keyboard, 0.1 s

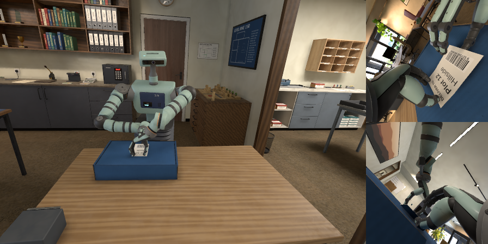R -207 451 873, 3 47 -88, 8 -88 -47, 38, tips 14 13 104, 18 64 105, 3 63 105. L -200 467 775, -3 99 -16, 100 4 7, 36, tips 14 -14 104, 18 -63 105, 4 -64 105. Base. Camera 566, 2 35 94, 100 -5 0

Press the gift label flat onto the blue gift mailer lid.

R> z43 thumb 0 -7 -2 index 0 4 0 middle 0 3 0 L> z2
